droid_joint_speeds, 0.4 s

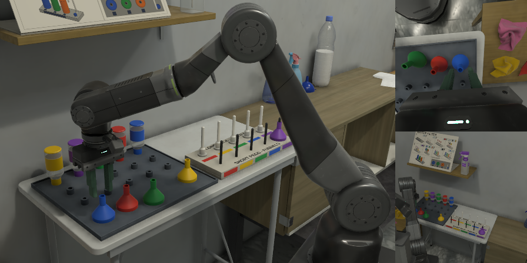R joints -32 43 67 0 70 43, 587 253 90, 0 0 -100, 18 98 0, 33. Torso joints 308. Base. Camera -124 902 641, 51 -76 -39, -82 -57 2

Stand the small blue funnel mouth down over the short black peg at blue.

[0.01, 0.00, 0.01, 0.00, 0.00, -0.01, 0.70, 0.000, 0.000, 0.000, 0.000]
